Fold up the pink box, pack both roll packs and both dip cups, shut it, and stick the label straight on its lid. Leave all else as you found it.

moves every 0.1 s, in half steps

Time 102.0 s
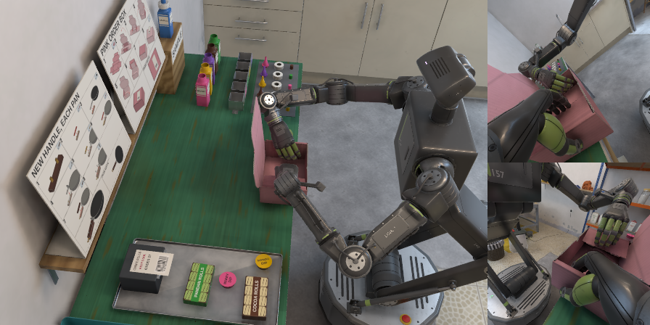C547 R558835580547588491511484402009t516533625i521558625m504558625r487552622l471555609e599804632 L548825531501598521488521403065t515493624i521414625m504413625r487413621l472411609e587807443

L501500503
Lm500502500
L502502501499500497500t500491500i500505500r500506500l500506500
L506504499497502491500
L507504497495504485500m500503500
L506504499495506485500t501493500i500504500m500504500r500503500l500502500
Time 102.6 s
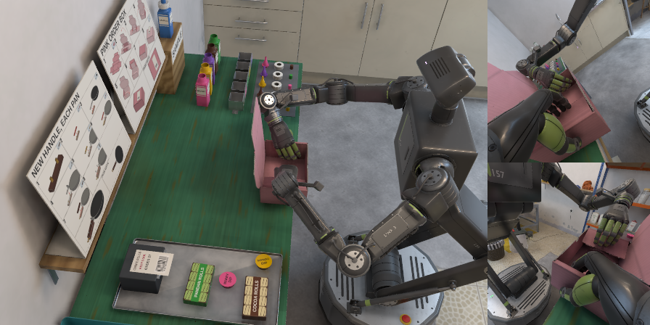C547 R558835580547588491511484402010t516533625i521558625m504558625r487552622l471555609e599804632 L549826530508598519488520403059t514489624i521416625m504413625r487419621l472417609e586806444

Rt499502499 L508504498495506485500t502494500i500505500m500505499r500501500l500502500
L508506498494504484500t502494500m500505499r500502500l500503500
L507506497493504486500t502494500i500504500m500505500l500503500
L507504497495504485500t501494500i500504500
Rt499504499i500499500 L507504497497506486500m500504500r501502500l500502500
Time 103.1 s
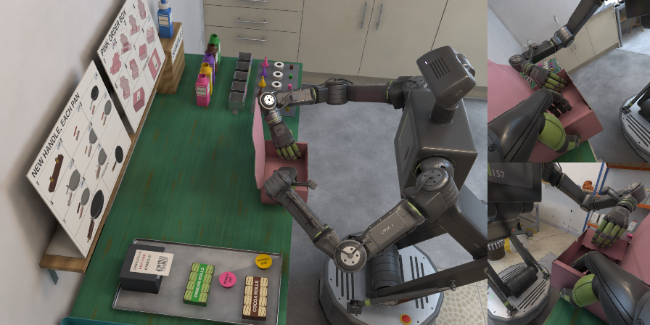C547 R558835580547588491511484402010t516532625i521557625m504558625r487552622l471555609e599804632 L551827529522596515486518403049t515484624i521421625m504418625r487420621l473421609e584806447

Rt499505499i500498500m500499500 L505506496497506486500t501495500i500503500m500505500r501503500l500503500
Rt499506499 L503506495497506486500t501495500i500503500l500503500
Rt499505499 L505506496498508484500i500504500m500505500l500503500
L506506494498508484500t500496499r500503500l500503500
Rt499504499 L504508493499508487500t500496499i500504500m501504500l500503500
